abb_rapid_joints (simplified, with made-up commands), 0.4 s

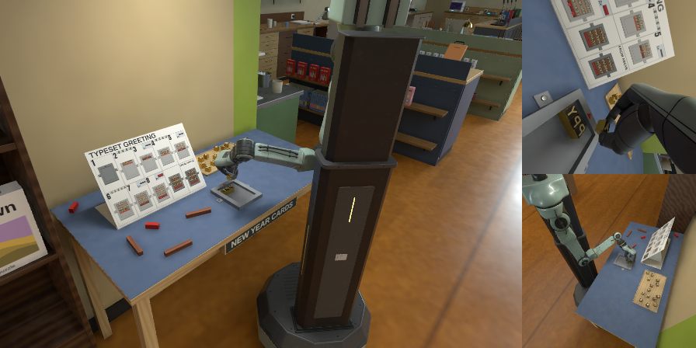R joints -98 0 107 -47 -91 27, 185 420 70, 43 -25 -86, 58 81 6, 9, tips 20 36 148, 21 75 150, 8 54 76, -13 51 67. Torso joints 721. Base. Camera -1082 460 835, 85 -12 -51, -11 -99 4
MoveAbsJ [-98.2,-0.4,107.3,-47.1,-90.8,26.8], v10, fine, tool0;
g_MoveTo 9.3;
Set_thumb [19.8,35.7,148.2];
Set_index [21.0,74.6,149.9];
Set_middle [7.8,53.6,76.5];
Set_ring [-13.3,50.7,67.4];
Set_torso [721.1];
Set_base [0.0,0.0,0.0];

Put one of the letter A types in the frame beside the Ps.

MoveAbsJ [-102.1,3.8,101.0,-50.2,-103.6,39.8], v80, fine, tool0;
g_MoveTo 0.0;
Set_thumb [20.4,48.9,144.8];
Set_index [22.8,62.4,146.4];
Set_middle [7.8,53.2,76.7];
Set_ring [-13.3,50.7,67.3];
Set_base [-0.3,0.0,0.0];
